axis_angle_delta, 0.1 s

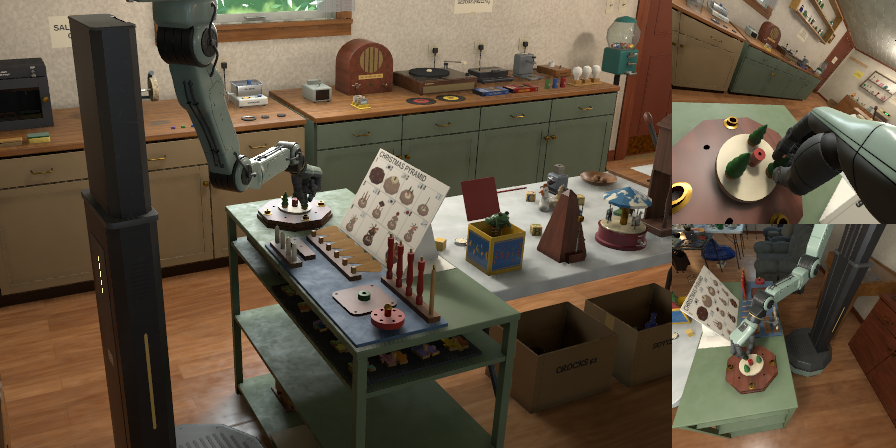R 607 406 882, 10 14 -98, 86 49 16, 9, tips 18 41 148, 31 67 151, 8 70 150, -13 52 67. Base. Camera -529 -1707 1772, 47 79 -38, 86 -51 1

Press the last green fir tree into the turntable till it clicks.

position: 0.1 0.0 -0.1; rotation: -0.34 0.04 -0.94 0.1; gripper: 1.9; thumb: 0.1 -0.6 0.0; index: 0.0 1.0 0.0; middle: 0.0 0.7 0.0; ring: 0.0 -0.2 0.3
